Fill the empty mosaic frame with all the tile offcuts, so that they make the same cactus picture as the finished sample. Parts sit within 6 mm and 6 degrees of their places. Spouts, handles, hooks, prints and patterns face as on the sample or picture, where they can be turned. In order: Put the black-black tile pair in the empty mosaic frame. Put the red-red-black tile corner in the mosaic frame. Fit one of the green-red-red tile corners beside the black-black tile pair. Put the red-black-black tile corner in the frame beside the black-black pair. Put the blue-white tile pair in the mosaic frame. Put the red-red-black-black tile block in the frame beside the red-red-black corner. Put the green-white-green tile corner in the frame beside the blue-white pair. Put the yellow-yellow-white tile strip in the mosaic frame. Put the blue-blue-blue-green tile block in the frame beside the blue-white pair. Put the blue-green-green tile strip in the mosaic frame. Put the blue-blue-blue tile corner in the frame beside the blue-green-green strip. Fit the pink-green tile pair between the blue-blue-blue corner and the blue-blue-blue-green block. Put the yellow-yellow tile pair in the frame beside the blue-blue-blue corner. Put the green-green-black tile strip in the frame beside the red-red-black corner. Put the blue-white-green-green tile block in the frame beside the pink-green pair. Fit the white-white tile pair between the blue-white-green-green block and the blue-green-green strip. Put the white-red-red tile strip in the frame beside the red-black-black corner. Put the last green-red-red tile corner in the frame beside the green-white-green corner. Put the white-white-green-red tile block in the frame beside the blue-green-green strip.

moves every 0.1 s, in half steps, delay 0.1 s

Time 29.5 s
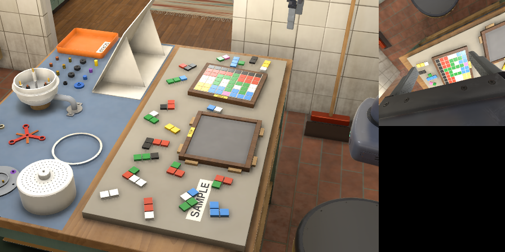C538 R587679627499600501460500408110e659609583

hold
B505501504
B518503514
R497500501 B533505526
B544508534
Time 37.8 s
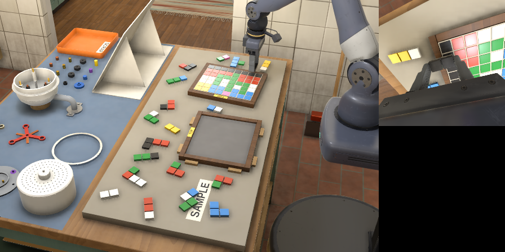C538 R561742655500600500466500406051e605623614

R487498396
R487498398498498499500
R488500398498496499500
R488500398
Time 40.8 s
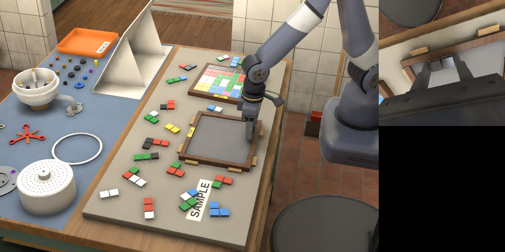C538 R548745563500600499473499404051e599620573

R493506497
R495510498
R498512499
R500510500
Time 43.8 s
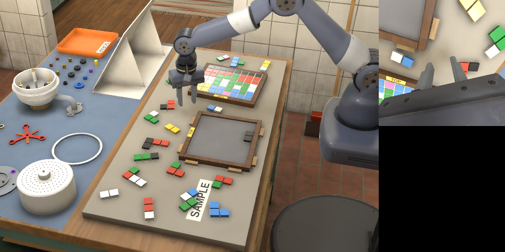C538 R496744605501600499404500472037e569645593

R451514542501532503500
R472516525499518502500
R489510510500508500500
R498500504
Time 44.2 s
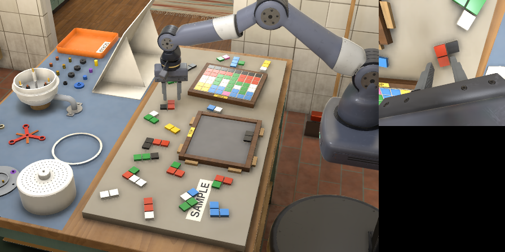C538 R485747614500600499400500498037e562658598

hold
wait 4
R503498499
hold
hold
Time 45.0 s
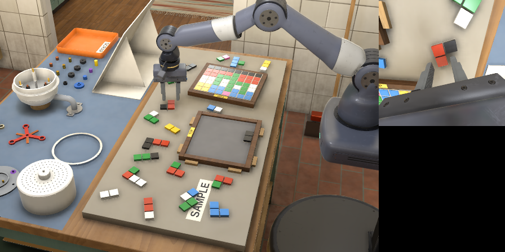C538 R485747614500600500400500498037e562658598

hold
R502508501501502503500
R503516503
R503518503
R501514503
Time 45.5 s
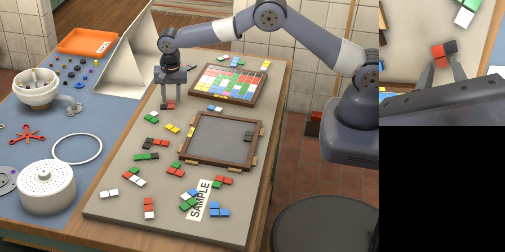C538 R485750615499600500400499499037e562658598

R502510501
hold
hold
R502498501499500502484
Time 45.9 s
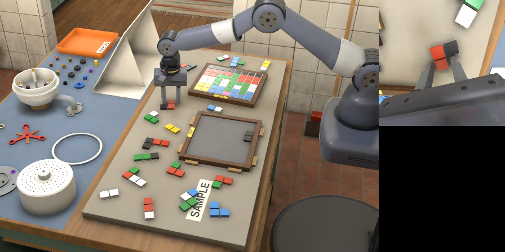C538 R484752615499600500400499499037e561660598

hold
R502498501500500500500
hold
hold
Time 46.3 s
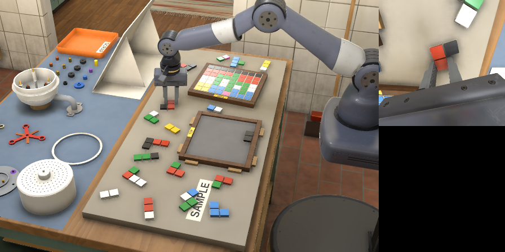C538 R484752615499600500400499499025e561660598

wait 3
R503486499
R503472497
R510462487500492500500
R520460474500482500500
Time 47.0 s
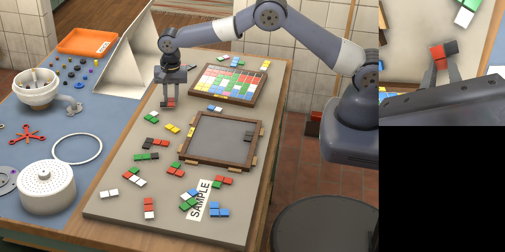C538 R485747614499600500400499496025e563656597

R534466454500468500500
R545480439500452500500
R549490430498432499500
R550496432498420499500
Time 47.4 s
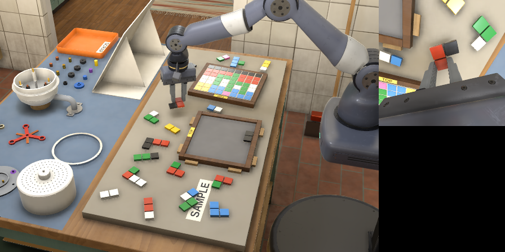C538 R492742603499600500405499468025e567648593

R550498432500414500500
R551498431500412500500
R551498431499412497500
R550498432499414497500
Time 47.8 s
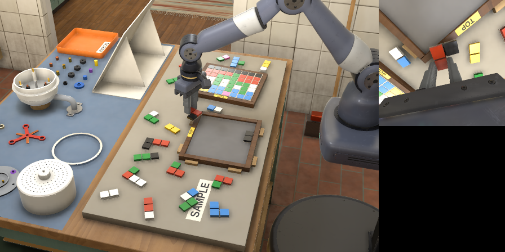C538 R503742588499600500443499418025e574639585

R551498431500412500500
R550496432499412502500
R548496432498414499500
R548498432498414499500
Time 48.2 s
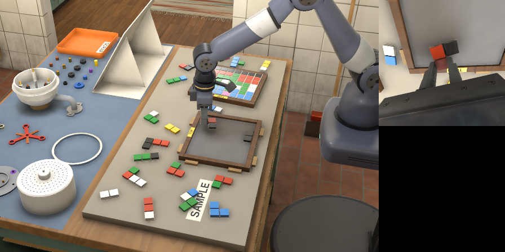C538 R514742571500600500514500401025e581632576

R551500431500412500500
R550498432500414500500
R548498432498414499500
R547500433498416499500
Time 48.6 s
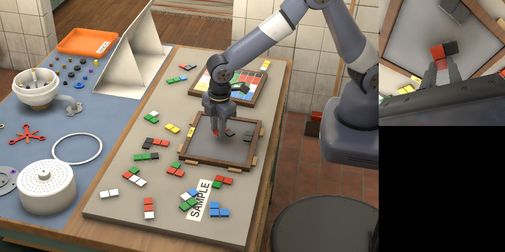C538 R525742555500600500572500431025e587628569

R547502438498428499500
R543506443500442500500
R532510457499460502500
R521512472498476499500
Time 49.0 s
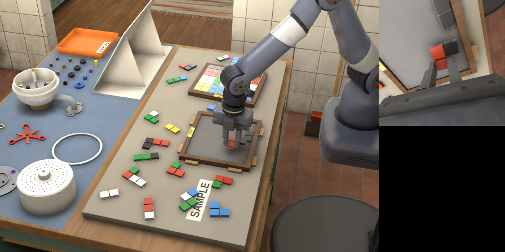C538 R533744543500600500595501468025e591626563

R512508488498490499500
R503502497
hold
R501498503500500500500
hold
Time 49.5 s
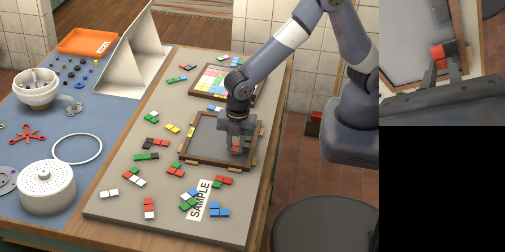C538 R534745541500600500596500473025e590627562

R501502503
R499506502
R499510502
R501512503
R501510503501500503500
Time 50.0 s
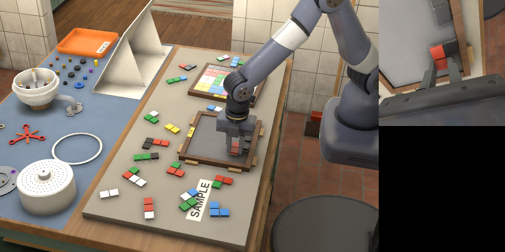C538 R534747541500600500596500473025e589627562

R502508501
R504504502500500500500
hold
hold
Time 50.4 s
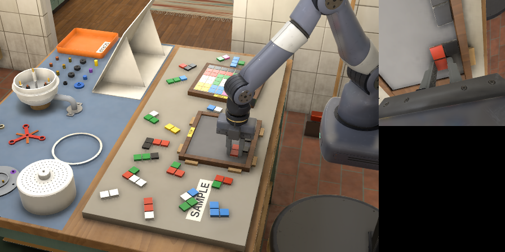C538 R534749541499600500596501473025e589628561

hold
hold
hold
R501498503
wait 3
R502498501500500500510
R502498501500500500506
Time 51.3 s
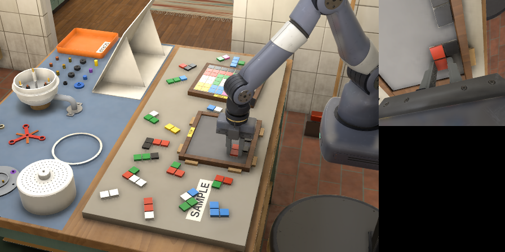C538 R534749541499600500596501473025e589628561

hold
hold
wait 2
R501486503
R497474501
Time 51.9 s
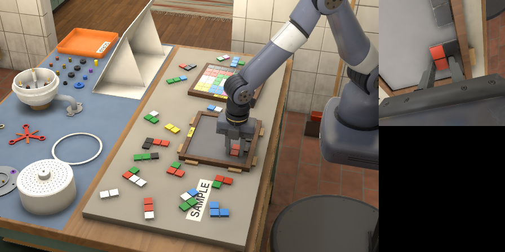C538 R534749541500600500596500473031e589628561

R481474494500502500500
R459482484500504500533
R435492473500506500500
R418496468500508500500
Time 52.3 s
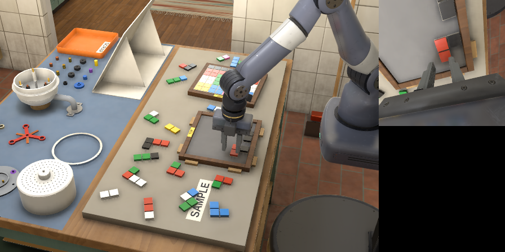C538 R530744540500600500596500472032e588628561

R413498465500510500500
R413498465499512502500
R411500465499510502500
R411502465499510502500
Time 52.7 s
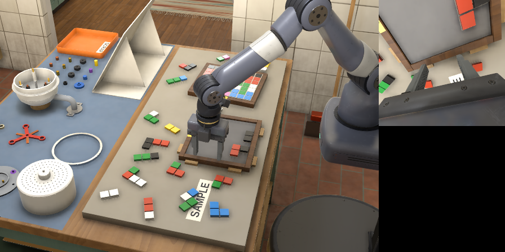C538 R508744531500600500593500464064e575643556

R420506469499510502500
R433508473499510502500
R454512481499508502500
R472514490
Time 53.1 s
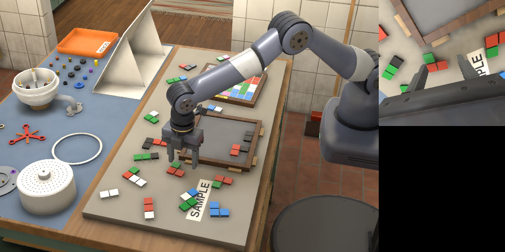C538 R493745525500600500591500458064e567655553

R488508497499502502500
hold
R502498501500500500500
hold
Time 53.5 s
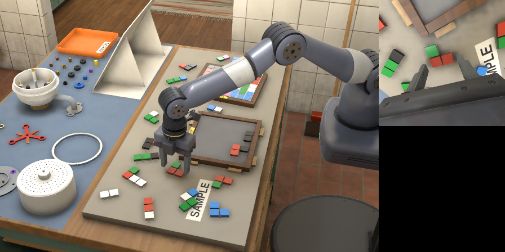C538 R489747523499600500590501456064e564660552

hold
R503506503
R503514503499502502500
R503516503
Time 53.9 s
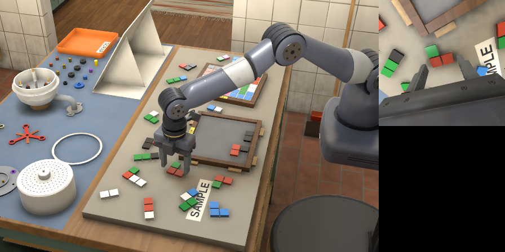C538 R489749524500600500590501456064e564661552

R502514501
R502508501
R502502501
hold
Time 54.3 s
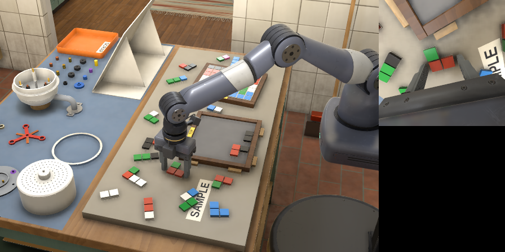C538 R489752524499600500589501455064e564662551

R502498501500500500484
hold
hold
hold
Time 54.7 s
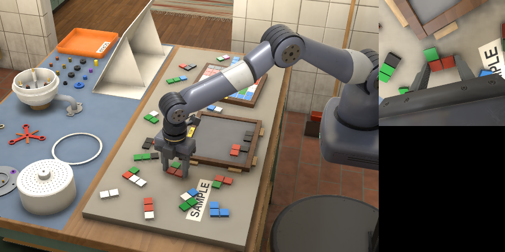C538 R489752524499600500589501455052e564662551

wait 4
R504486502
R505472504500498500500
R517460512500488500500
R531458525500474500500
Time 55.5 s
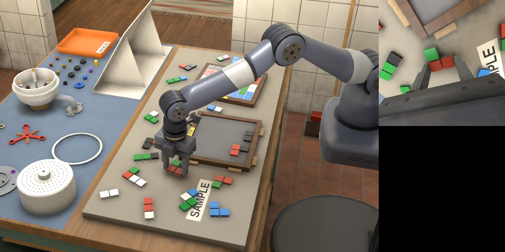C538 R490748524499600500590501456051e565658552

R555466544500452500500
R576480560500430500500
R588490568500418500500
R590496569501416498500
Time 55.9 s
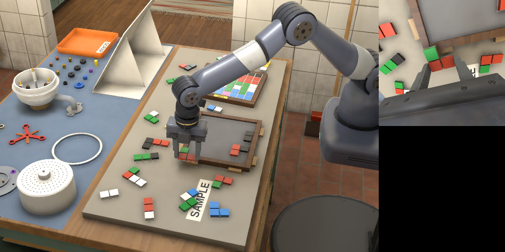C538 R503742534499600500600501496051e575641559

R590498569501416498500
R591498571501416498500
R591498571501416498500
R586500567501416498500
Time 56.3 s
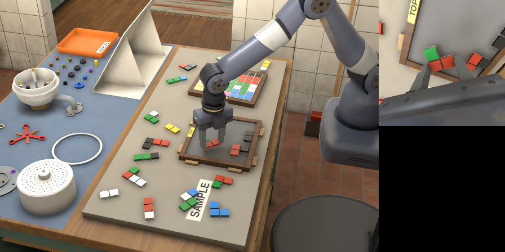C538 R519742547499600500587501549051e584631565

R580502562500416500500
R571504556500420500500
R552510541500440500500
R532514525501464498500
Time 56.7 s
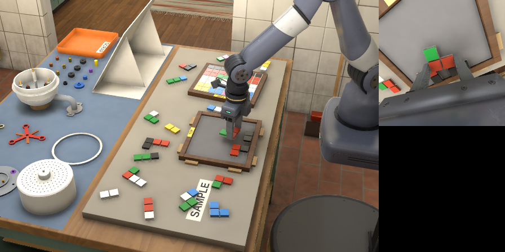C538 R538743561499600500538500593051e595622572

R517508512501484498500
R505500504500496500500
hold
hold
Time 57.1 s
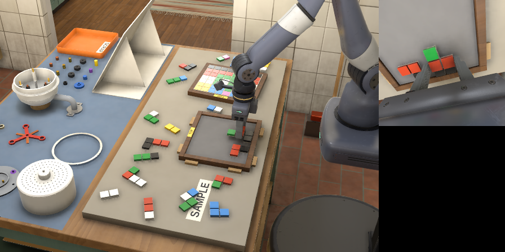C538 R541745564500600500527500596051e595622573

R500502500
R501508498499500502500
R503512499
R502512501
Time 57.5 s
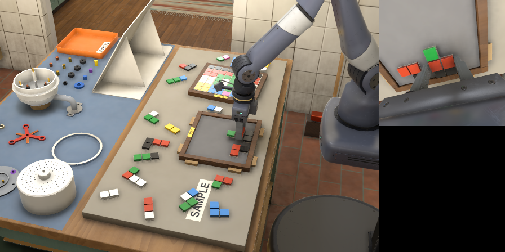C538 R541746563499600500527500596051e594622573

R501512503
R501508503
R502504501
hold
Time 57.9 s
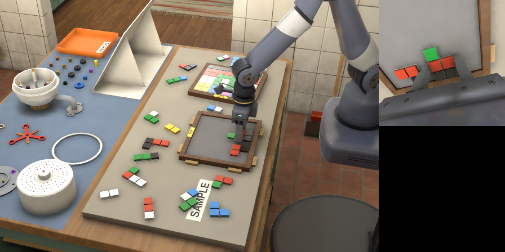C538 R541749564499600500527500596051e593623572

hold
R502498501500500500510
R502498501500500500506
hold
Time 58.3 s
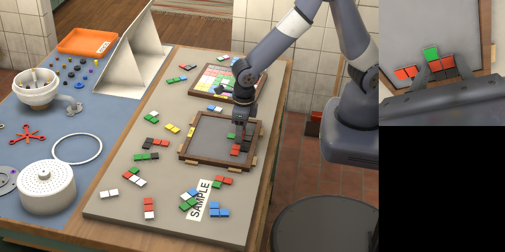C538 R541749563499600500527500596059e592623572

hold
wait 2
R501486503
R499476506
R492476523500504500500
